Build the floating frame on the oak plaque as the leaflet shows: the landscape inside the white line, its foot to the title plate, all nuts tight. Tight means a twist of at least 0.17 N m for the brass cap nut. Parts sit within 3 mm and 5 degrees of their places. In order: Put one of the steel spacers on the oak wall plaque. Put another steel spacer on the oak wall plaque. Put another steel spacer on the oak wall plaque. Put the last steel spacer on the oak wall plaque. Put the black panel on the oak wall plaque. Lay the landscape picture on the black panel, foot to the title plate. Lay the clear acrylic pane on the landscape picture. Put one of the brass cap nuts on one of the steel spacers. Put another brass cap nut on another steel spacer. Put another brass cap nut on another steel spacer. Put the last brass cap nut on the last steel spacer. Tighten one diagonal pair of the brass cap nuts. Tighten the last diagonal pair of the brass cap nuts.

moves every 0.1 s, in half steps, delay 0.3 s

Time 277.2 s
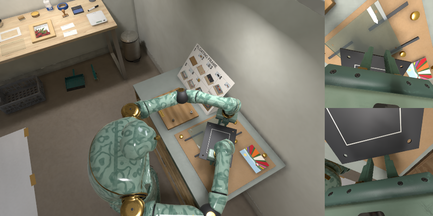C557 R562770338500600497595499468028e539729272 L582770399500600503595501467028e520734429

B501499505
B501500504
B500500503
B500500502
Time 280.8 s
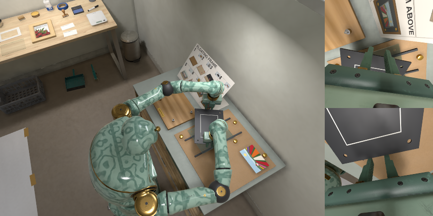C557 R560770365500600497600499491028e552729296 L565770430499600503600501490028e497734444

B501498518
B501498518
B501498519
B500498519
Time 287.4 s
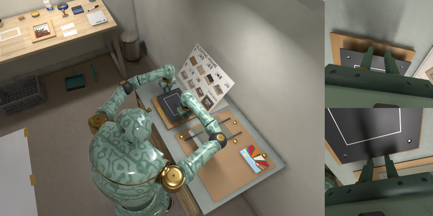C557 R529784420502600498590499544028e563738358 L500786477497600503590502543028e434744455

R491506508 L510508480
R491504508 L512508479
R489506508 L512508479
hold
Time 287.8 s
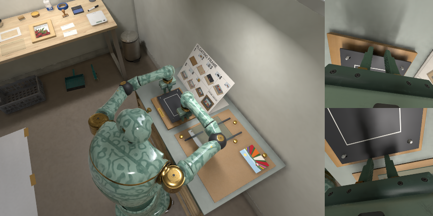C557 R529786420502600498590499544028e563739358 L500788477497600503590502543028e434745455

R500500500500500500500 L500500500500500500500
hold
hold
hold
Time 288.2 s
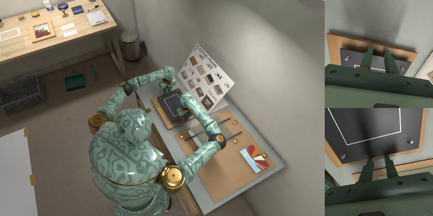C557 R529786420502600498590499543028e563740358 L500788477497600503590501543028e434746454

hold
hold
R503484493 L496482503
R508470488500504500506 L493462507
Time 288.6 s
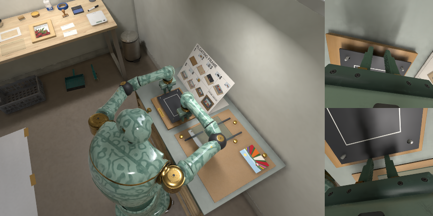C557 R529787420502600498590499543028e563740358 L500788477497600503590501543028e433746455

R525456479500520500500 L491432508
R545452469500540498517 L484414501500496500500
R573466454500568498500 L451422497500486500500
R592488440500588498512 L411444494500476498500
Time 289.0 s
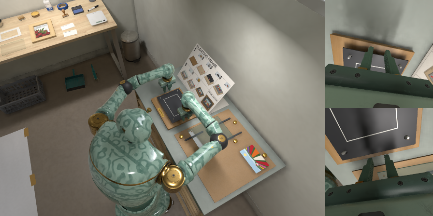C557 R532781418502600498592499538034e565735355 L499781479498600503590501543028e433741455

R601498434502598498500e544484410 L383472494498470498500
R603498433502600498511 L371490494498466498500
R604500435500600498500 L368500493496464499500
R606500435499600496511 L368502493496464499500
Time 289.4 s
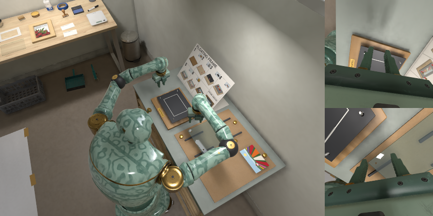C557 R550777406502600499598498480057e574728340 L483769478499600503583499556028e416733460

R604500435499598496500 L368502493496464501500
R604498435500598498512 L370502492496466501500
R605498433500600498500 L378500493496468499500
R605500433499600496511 L391500494498470498500
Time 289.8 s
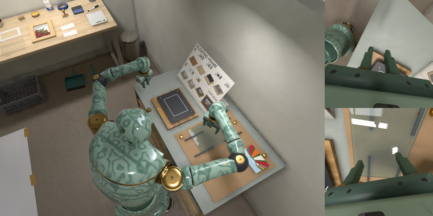C557 R572777393502600498560498420079e579725322 L456769477500600501566499575028e388732459

R604500435501598496500 L416500496498478500500
R606502435501598496507 L444502496498486502500
R606508435502598498500 L471502497498492502500
R602514438502598498500
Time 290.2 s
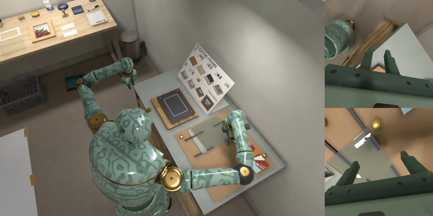C557 R594777379501600498491498400102e580724309 L434769476501600500549499587028e368731451

R593518444502588500500
R582522450502576500500
R560520462502556500500
R538514476500538500500
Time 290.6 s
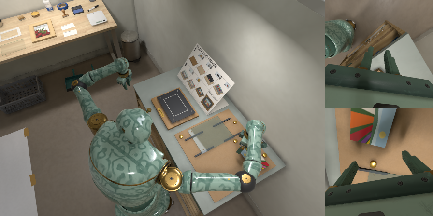C557 R616780366500600499428500430109e580725303 L431769475500600500546500589028e365731449

R519506490500518500500
R506502497
hold
R498498500500500498500
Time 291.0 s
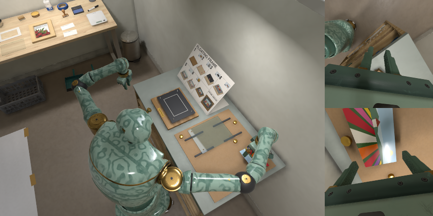C557 R625783360499600500410499456109e580726303 L431769475500600500546500589028e365731449

hold
hold
R500512498
R499524496
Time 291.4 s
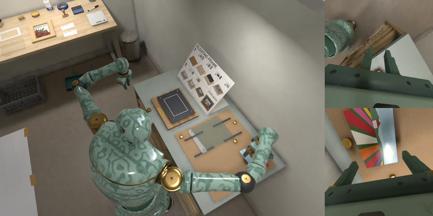C557 R625783360500600500410500456109e580726303 L431769475500600500546500589028e365731449

R500532498
R500532498502498500500
R500526498
R500516498500500500500
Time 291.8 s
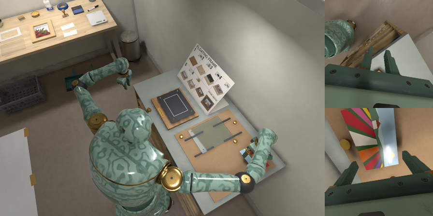C557 R625788360500600500410500456109e580728303 L431769475500600500546500589028e365731449

R498508500
hold
hold
R500498498500500500486
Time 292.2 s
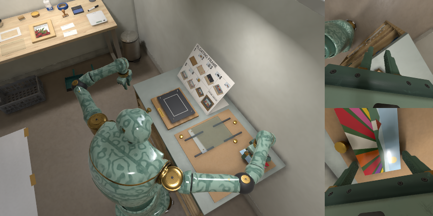C557 R625792360500600500411500455109e580730303 L431769475500600500546500589028e365731449

hold
hold
hold
hold
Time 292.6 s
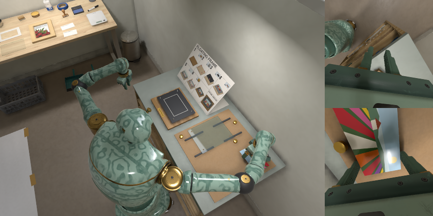C557 R625792360500600500411500455099e580730303 L431769475500600500546500589028e365731449

hold
R500478500
R496454503500496500500
R477434517500482500500
R455428533500464500500
R427448555500440500500
R406476571500422500500
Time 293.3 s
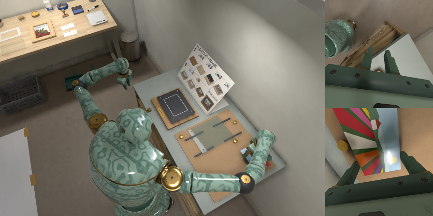C557 R625788360500600500411500454099e580728303 L431769476500600500546500589028e365731449

R395494577500412502500
R393500579500410502500
R391500580500412502500
R391498580500412502500
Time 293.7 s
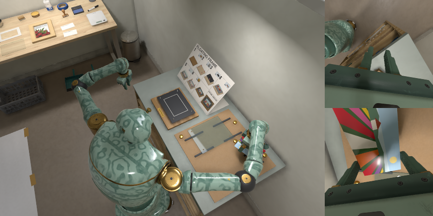C557 R611777370501600500436501423099e580724305 L431769475500600500546500589028e365731449

R393500577500410502500
R395498577502412502500
R393498579502412502500
R393498579502412502500
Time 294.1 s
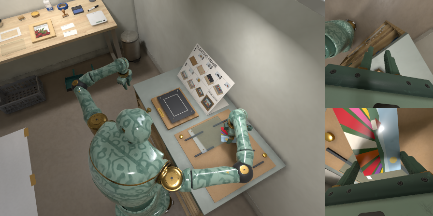C557 R589777387500600500496500400099e580725315 L431769475500600500546500589028e365731449

R395500579500412500500
R395498579502412500500
R395498577502414502500
R395498577502412502500
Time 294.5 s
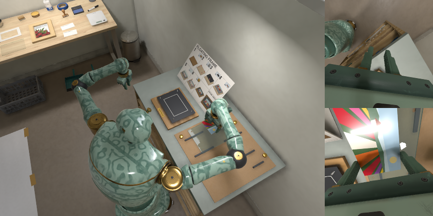C557 R564777406500600500564500423099e575727337 L431769476500600500546500589028e365731449

R395498579502412502500
R395498579502414500500
R402498574502420500500
R413498565504426501500
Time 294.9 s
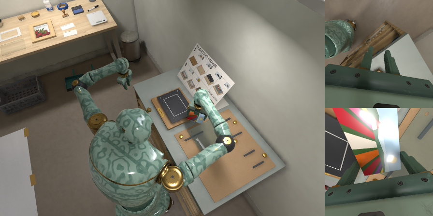C557 R544777421500600500595500470099e567729353 L431769476500600500546500589028e365731449

R436498549504444501500
R457498531502464500500
R479498516502484500500 L500498498
hold
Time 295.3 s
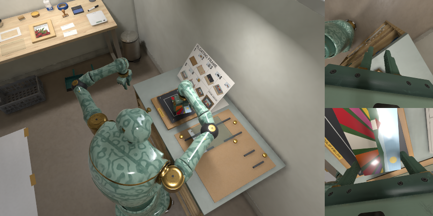C557 R522777438499600500594501534099e548733373 L431769476500600500546500589028e365731449

hold
R502498498500500500500
R502502498
R506516501
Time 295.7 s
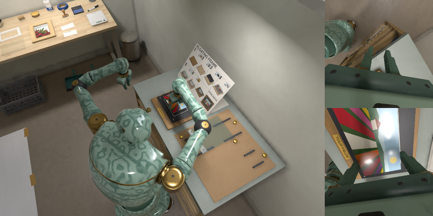C557 R518777441500600500590500545099e545733375 L431769476500600500546500589028e365731449

R510530500
R508536500500502500500
R504532499
R500518500
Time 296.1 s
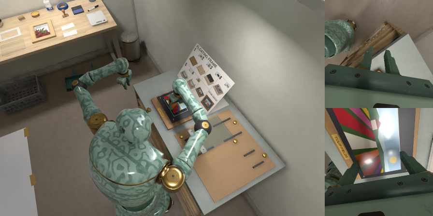C557 R518778441500600500589500545099e545734374 L430769475500600500546500589028e365731449

hold
hold
hold
R500502498
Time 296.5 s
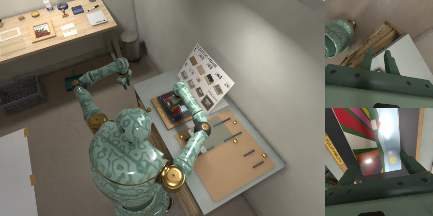C557 R519784441500600500590500544099e545738374 L431769476500600500546500589028e365731449

R500506498
R498508498
R498508498
R500498498
hold
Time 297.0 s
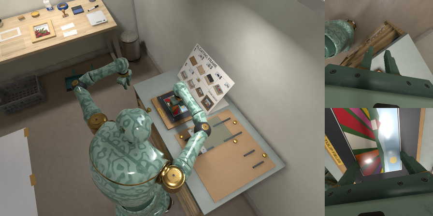C557 R519785441500600500590500544099e545739374 L431769476500600500546500589028e365731449

hold
hold
hold
hold
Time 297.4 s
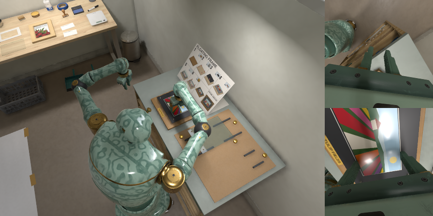C557 R519785441500600500590500544099e545739374 L431769476500600500546500589028e365731449

R498500498500500500514 L517500495502514500500
R498496498 L539502489502528500500
R500480498 L563504480504548499500
R497464496500504500481 L583504474506564499500
R473456485502520500500 L600506469508578500500
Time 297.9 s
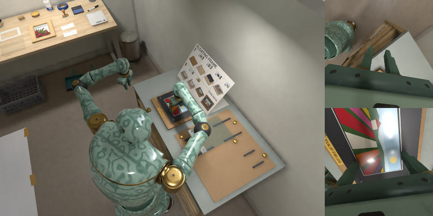C557 R519785441500600500590500544110e545739374 L434769475500600500554500584028e368731451

R441460470500538500468 L610506467511584502500
R416468457498556500500 L614506466511586502500
R402478447498566500476 L612506466509586502500
R402484447498566500500 L602506468509578502500
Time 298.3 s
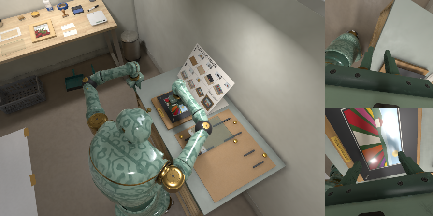C557 R513777438500600501595500531062e546732374 L454771469501600505590497544028e384734457

R412486454498558500491 L589506473509568502500
R434488466498544500500 L566504481509550502500
R455492476498530500500 L542502488504534501500
R477496488 L521500494502518500500
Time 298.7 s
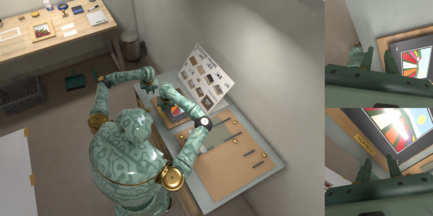C557 R496774429500600501600500491028e544724374 L474772463502600509600498493028e401737460

R491498496500504500500
hold
hold
L500498498
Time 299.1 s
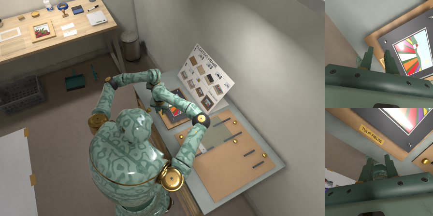C557 R488773425501600500596500472028e541718376 L482773461504599511596500472028e411740460

B500501494
B500503484
B501505473
B501508462
B501510452
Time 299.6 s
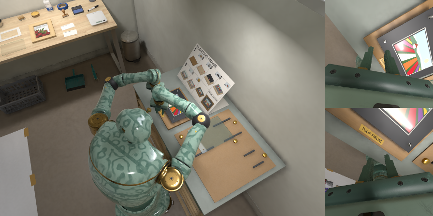C557 R489773425501600500596500471028e541718374 L483772460504599511596499471028e413740461

B502511442
B502512434
B502514428
B503515423
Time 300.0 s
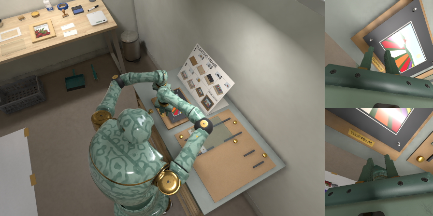C557 R498773421501600500592499460028e544718363 L497772457505599510591499460028e429740466

B503515420
B503515419
B502515420
B502515422
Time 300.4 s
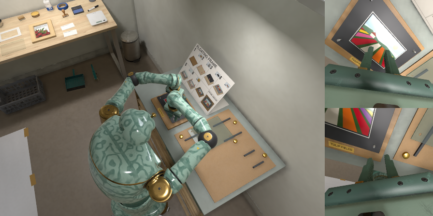C557 R511773412501600500583500444028e546718349 L516772448507599509582499443028e449740469

B502515426
B502514431
B502512439
B502510447
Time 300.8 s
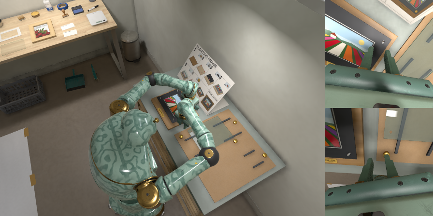C557 R526773396501600500565500424028e542718324 L541772429509599507565499424028e484740467

B501508457
B501506468
B501504479
hold
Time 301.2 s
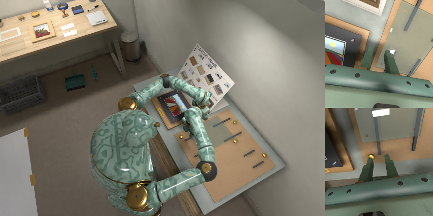C557 R533773385501600500553500415028e539718313 L552772415510599506552500415028e500740463

hold
hold
hold
hold
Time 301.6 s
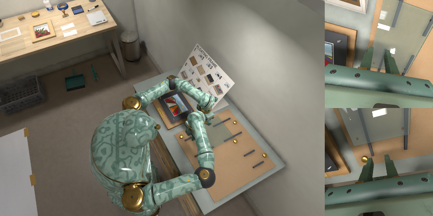C557 R536773380501600500547500412028e536718308 L557772409510599505546500411028e507740460

R502512498 L518504501
R506524497500502500500 L541510500
R511538496 L569518499
R515544495500502502500 L591524499
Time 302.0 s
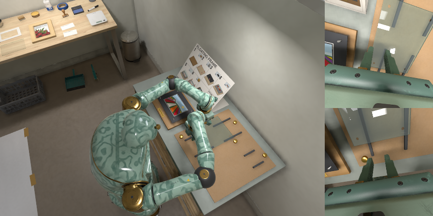C557 R535773380501600500547500412028e536718308 L557772409511599505546499411028e507740460

R511538496 L604528501502502498500
R507528497500502500500 L608528500
R504514497 L604526501
L596526500
